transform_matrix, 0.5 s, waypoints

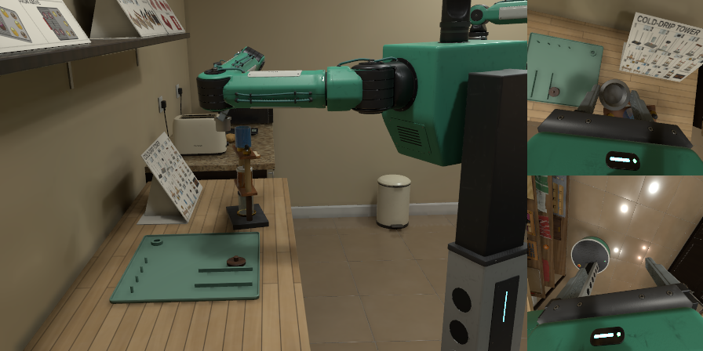R 375 -445 1349, 0 0 -100, 0 -100 0, 110. L 642 429 1256, 22 44 -87, 90 -45 0, 57. Camera -974 1066 1555, 86 -42 -29, -44 -90 -3
right matrix: 1.000 -0.001 -0.002 0.375 -0.001 -1.000 0.000 -0.445 -0.002 0.000 -1.000 1.349; gripper: 0.110
left matrix: 0.388 0.895 0.220 0.642 0.778 -0.446 0.443 0.429 0.495 -0.001 -0.869 1.256; gripper: 0.057

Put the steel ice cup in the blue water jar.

right matrix: 1.000 -0.002 -0.002 0.374 -0.002 -1.000 0.002 -0.445 -0.002 -0.002 -1.000 1.349
left matrix: 0.386 0.895 0.223 0.678 0.774 -0.446 0.450 0.344 0.502 -0.001 -0.865 1.286; gripper: 0.051
